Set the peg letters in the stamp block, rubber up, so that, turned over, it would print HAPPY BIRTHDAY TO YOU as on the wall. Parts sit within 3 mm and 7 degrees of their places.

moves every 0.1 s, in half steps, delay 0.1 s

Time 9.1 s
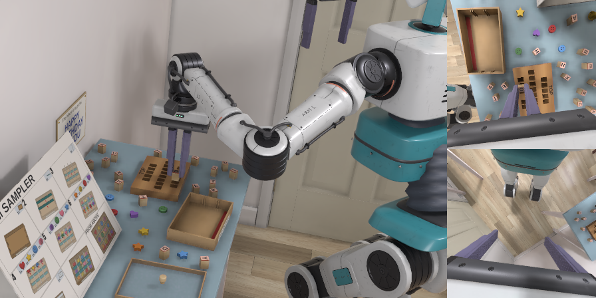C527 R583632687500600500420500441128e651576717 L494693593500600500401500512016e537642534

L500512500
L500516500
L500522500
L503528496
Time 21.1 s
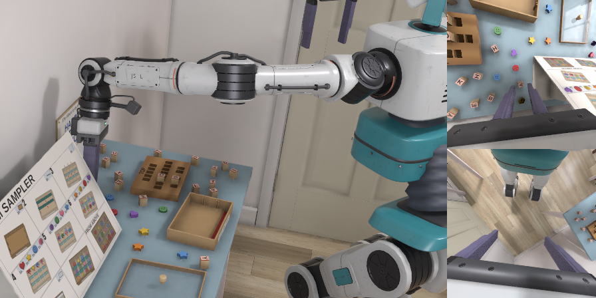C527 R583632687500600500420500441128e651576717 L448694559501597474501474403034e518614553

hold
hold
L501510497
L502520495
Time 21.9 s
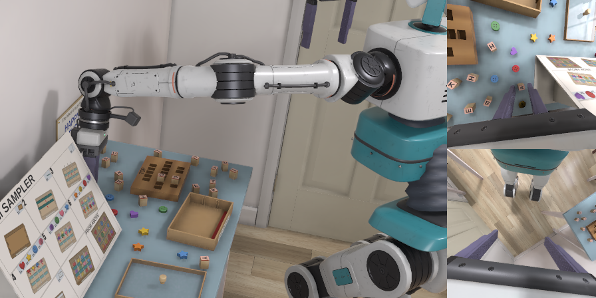C527 R583632687500600500420500441128e651576717 L448700558500597475501475403034e518615553

L500500500
hold
hold
L500500500
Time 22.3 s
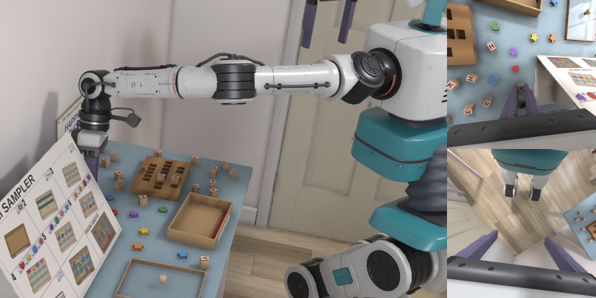C527 R583632687500600500420500441128e651576717 L448700558500597475501475403016e518615553

L500492500
L500482500
L502462504500498500500
L505448506500494500500
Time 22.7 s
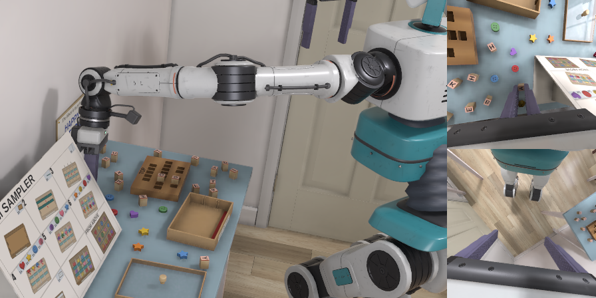C527 R583632687500600500420500441128e651576717 L449695558500597475502475403016e518615552

L521454516503478505500
L536468529507460510500
L552484544511440513500
L566496555513426514500
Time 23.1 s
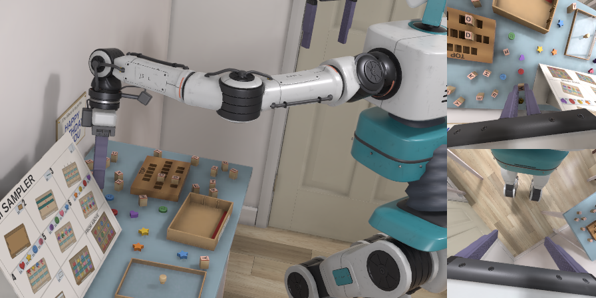C527 R583632687500600500420500441128e651576717 L456687565500598480531481407016e523623544

L574502562515418513500
L577502563516414510500
L577502563517414507500e528552484
L574502562518416505500e524524482
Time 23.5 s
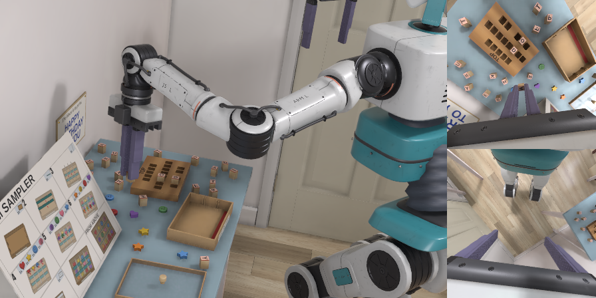C527 R583632687500600500420500441128e651576717 L472687578499600491583496444016e530638539

L566502555514426502500e522508481
L553502546511442499500e515504486
L534504528508464498500e510498489
L518506514505482497500e505496493
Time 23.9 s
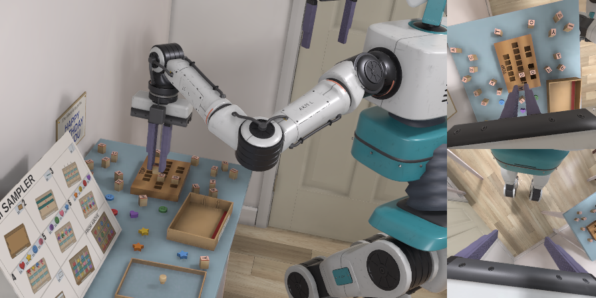C527 R583633687500600500420500441128e651576717 L484688588500600499599500486016e534639536

L507514505504492498500e505500496
L501522502
L500524500
L500518500
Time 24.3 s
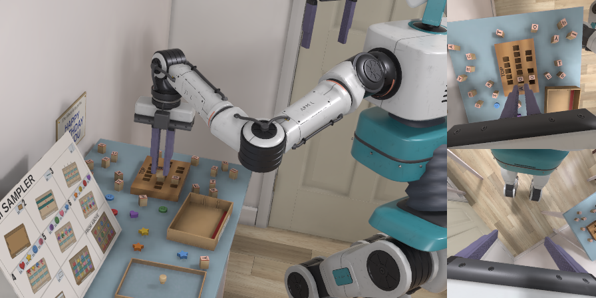C527 R583632687500600500420500441128e651576717 L484692589500600500599500488016e535639535

hold
L500502500
hold
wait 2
L500504500
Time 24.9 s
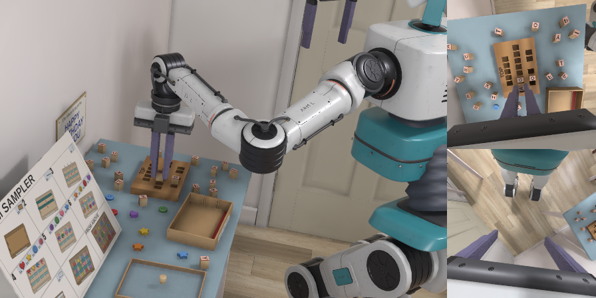C527 R583632687500600500420500441128e651576717 L484693589500600500599500488016e535639535

L500508500
L500512500
L500514500
L500518500
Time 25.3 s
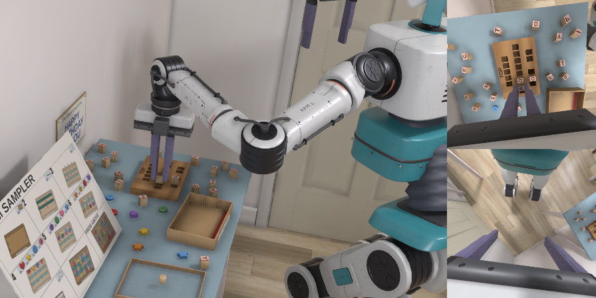C527 R583632687500600500420500441128e651576717 L484696589500600500599500488016e535640535

L502520499
L505526496
L506534495
L506532495
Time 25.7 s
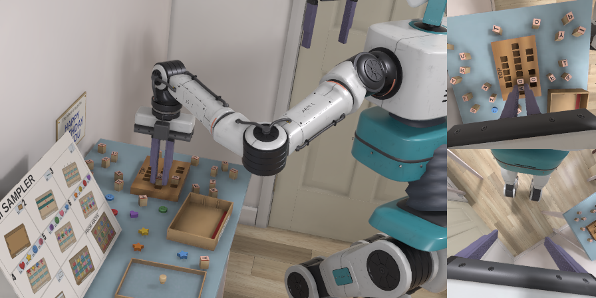C527 R583632687500600500420500441128e651576717 L484697589499600501599502488016e536641534

hold
hold
L506526495498500496500
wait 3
L503514496
L502504499498500496510
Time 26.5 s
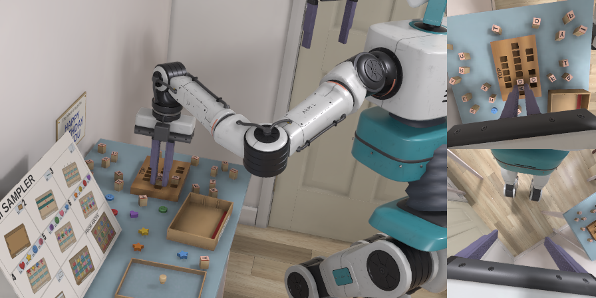C527 R583632687500600500420500441128e651576717 L484698589499600501599501488016e536641534

L500502500498500496507
hold
hold
hold
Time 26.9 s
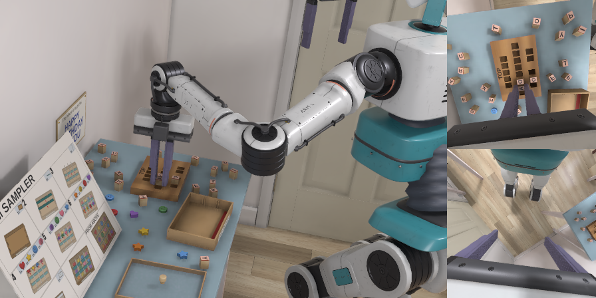C527 R583632687500600500420500441128e651576717 L484698589500600500599500488024e536640535

hold
L500498500
L500490500
L501480502
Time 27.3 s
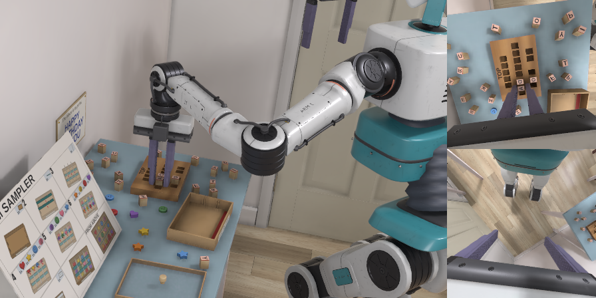C527 R583632687500600500420500441128e651576717 L484697588500600500599500488023e535640535

L507468505500506500500
L515460513500514500506
L534472530500530500500e494488501
L555488549500548500500e494486501
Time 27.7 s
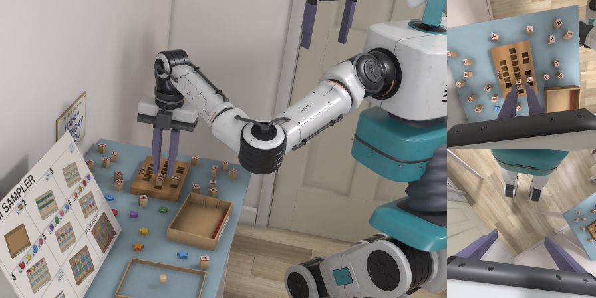C527 R583632687500600500420500441128e651576717 L489690592500600500597500475023e535639535

L573496565500564500500e489484505
L583500576500574500500
L589502579499578498500
L587500580501578497500
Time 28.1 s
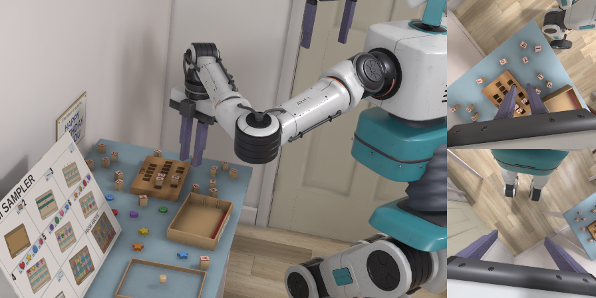C527 R583632687500600500420500441128e651576717 L506689608499600499570500429029e530633538

L581500576502572499500
L571500565502564499500
L553502546501546497500
L531504527501526497500
